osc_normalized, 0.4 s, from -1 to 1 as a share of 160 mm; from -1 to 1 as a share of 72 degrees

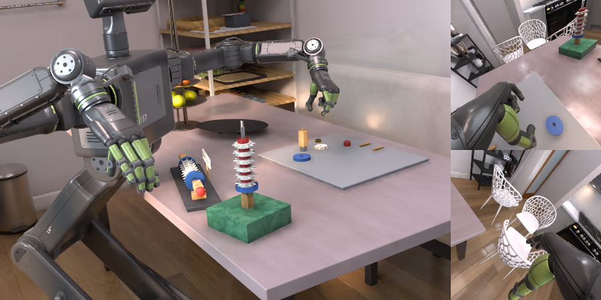R 298 -461 268, 0 0 -100, 94 -35 0, 96, tips 15 -12 123, 21 106 124, 4 106 125, -13 107 122, -28 104 102. L 455 423 160, -20 -21 -96, -72 69 0, 36, tips 15 -11 112, 15 -82 114, 7 -43 74, -10 -40 66, -21 -39 60. Base. Camera 816 -1284 604, -35 89 -30, 93 35 -8

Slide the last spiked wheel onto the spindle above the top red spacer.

[-0.001, 0.002, 0.001, 0.000, 0.000, 0.000, -1.00, 0.000, 0.000, 0.000, 0.000, 0.000, 0.000, 0.000, 0.000, 0.000, 0.000, 0.000, 0.000, 0.000, 0.000, 0.000, 0.018, 0.468, -0.428, 0.018, -0.020, 0.056, 0.25, 0.000, 0.000, 0.000, 0.000, 0.000, 0.000, 0.000, 0.000, 0.000, 0.000, 0.000, 0.000, 0.000, 0.000, 0.000, 0.000, 0.000, 0.000]
